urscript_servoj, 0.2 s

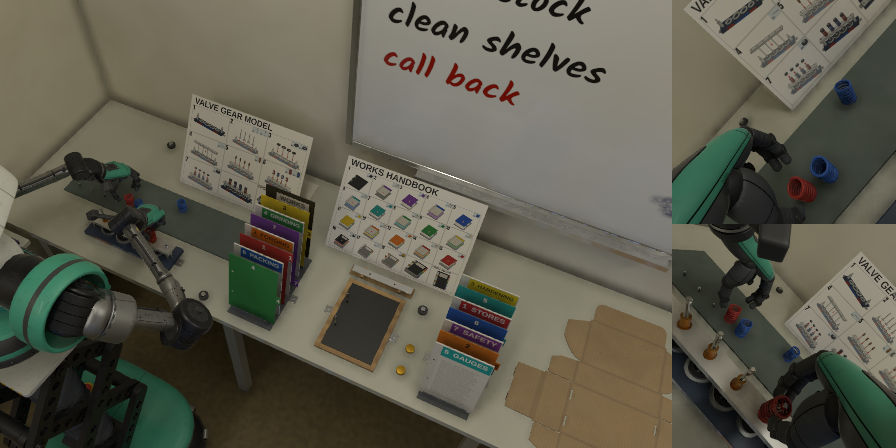R joints 36 31 -61 115 16 -77 50, 432 -15 113, 1 0 -100, 96 29 1, 20, tips 15 29 124, 23 64 125, 7 64 125, -10 42 56, -22 42 51. L joints 29 34 -38 94 28 -60 23, 542 169 70, 0 1 -100, -97 23 0, 47, tips 15 -16 124, 24 -78 125, 6 -78 125, -10 -40 66, -22 -39 59. Torso joints 297. Base. Camera -273 -937 1576, 54 25 -80, 46 -89 3
servoj([0.6345, 0.5413, -1.0601, 2.0075, 0.2717, -1.3363, 0.8662]) # right
rq_move(202) # right
set_thumb([0.015, 0.029, 0.124]) # right
set_index([0.023, 0.064, 0.125]) # right
set_middle([0.007, 0.064, 0.125]) # right
set_ring([-0.010, 0.042, 0.056]) # right
set_little([-0.022, 0.042, 0.051]) # right
servoj([0.5135, 0.6015, -0.6639, 1.6481, 0.4855, -1.0520, 0.4100]) # left
rq_move(130) # left
set_thumb([0.015, -0.016, 0.124]) # left
set_index([0.024, -0.078, 0.125]) # left
set_middle([0.006, -0.078, 0.125]) # left
set_ring([-0.010, -0.040, 0.066]) # left
set_little([-0.022, -0.039, 0.059]) # left
set_torso([0.297])
set_base([0.000, 0.000, 0.0000])

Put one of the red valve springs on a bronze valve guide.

servoj([0.6257, 0.5415, -1.0645, 2.0004, 0.2610, -1.3242, 0.8692]) # right
rq_move(242) # right
set_thumb([0.016, 0.037, 0.122]) # right
set_index([0.023, 0.060, 0.124]) # right
set_middle([0.006, 0.060, 0.124]) # right
set_ring([-0.011, 0.042, 0.056]) # right
set_little([-0.021, 0.042, 0.051]) # right
rq_move(131) # left
set_little([-0.021, -0.039, 0.059]) # left
set_base([0.000, 0.000, -0.0002])
